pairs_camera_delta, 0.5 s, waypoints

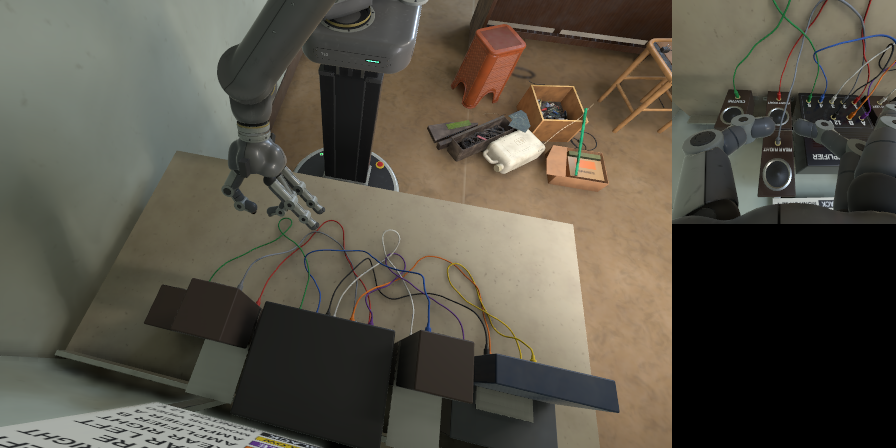R -166 -26 695, -6 80 59, 98 16 -12, 22, tips 0 -24 158, 30 125 157, 0 22 160, -30 125 157. Base. Camera 863, 0 -43 -90

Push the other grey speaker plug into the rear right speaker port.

position x=+2 y=-13 z=+6 rotation rx=+3.3 ry=-0.5 rz=+1.9 grip=+1 thumb thumb_x=+0 thumb_y=+0 thumb_z=+0 index index_x=+0 index_y=-1 index_z=+0 middle middle_x=+0 middle_y=+0 middle_z=+0 ring ring_x=+0 ring_y=+0 ring_z=+0 | base forward=+0 left=+0 turn_left=+0.0
